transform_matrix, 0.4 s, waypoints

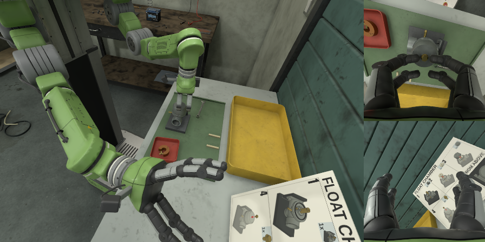R 671 -357 292, 99 -1 11, 9 -59 -80, 126, tips 18 -74 147, 18 74 147, -18 74 147, -18 -74 147. L 460 41 118, 0 0 -100, -37 93 0, 17, tips 18 16 131, 18 -17 131, -18 -16 130, -18 16 130. Base. Camera 657 -460 591, -26 64 -72, 90 43 7
right matrix: -0.071 0.086 0.994 0.671 -0.806 -0.592 -0.007 -0.357 0.587 -0.802 0.112 0.292; gripper: 0.126; thumb: 0.018 -0.074 0.147; index: 0.018 0.074 0.147; middle: -0.018 0.074 0.147; ring: -0.018 -0.074 0.147
left matrix: -0.927 -0.374 0.001 0.460 -0.374 0.927 0.003 0.041 -0.002 0.002 -1.000 0.118; gripper: 0.017; thumb: 0.018 0.016 0.131; index: 0.018 -0.017 0.131; middle: -0.018 -0.016 0.130; ring: -0.018 0.016 0.130
base: 0.000 0.000 0.000

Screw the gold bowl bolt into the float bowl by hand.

right matrix: -0.072 0.087 0.994 0.671 -0.806 -0.592 -0.007 -0.357 0.587 -0.801 0.112 0.293
left matrix: -0.234 -0.972 -0.002 0.448 -0.972 0.234 0.004 0.052 -0.004 0.003 -1.000 0.119; thumb: 0.018 0.017 0.131; middle: -0.018 -0.015 0.130; ring: -0.018 0.015 0.130
